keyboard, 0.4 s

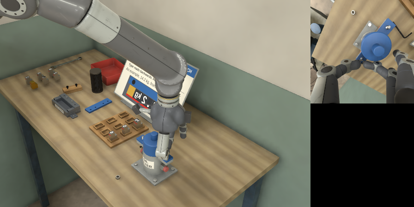R 36 703 793, 0 100 0, 27 0 96, 5, tips 0 -16 158, 30 95 176, 0 12 160, -30 95 176. Base. Camera 818, 0 56 83, 100 0 0

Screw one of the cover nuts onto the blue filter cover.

> f7 x5
